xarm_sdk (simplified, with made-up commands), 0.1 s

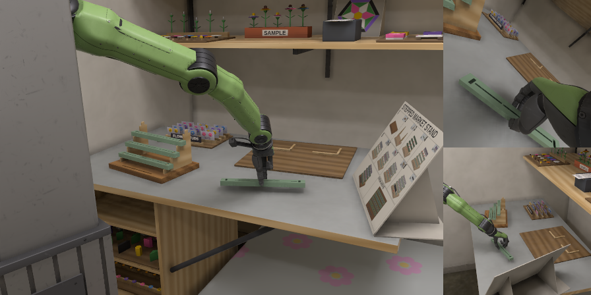R 34 -760 40, -6 -5 -100, 63 -77 0, 23, tips 16 28 124, 24 66 126, 7 65 125, -10 38 62. Base. Camera -862 192 559, 72 -63 -30, -67 -75 -3
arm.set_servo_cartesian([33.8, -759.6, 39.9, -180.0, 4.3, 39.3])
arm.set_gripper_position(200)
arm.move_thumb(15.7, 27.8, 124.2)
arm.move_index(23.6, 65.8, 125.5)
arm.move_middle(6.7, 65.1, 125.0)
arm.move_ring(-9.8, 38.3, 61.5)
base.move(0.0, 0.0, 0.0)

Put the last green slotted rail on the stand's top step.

arm.set_servo_cartesian([33.4, -758.3, 52.8, -180.0, 4.3, 39.3])
arm.set_gripper_position(69)
arm.move_thumb(16.1, 33.8, 123.0)
arm.move_index(23.4, 64.5, 124.7)
arm.move_middle(6.5, 61.4, 123.6)
arm.move_ring(-9.8, 38.3, 61.6)
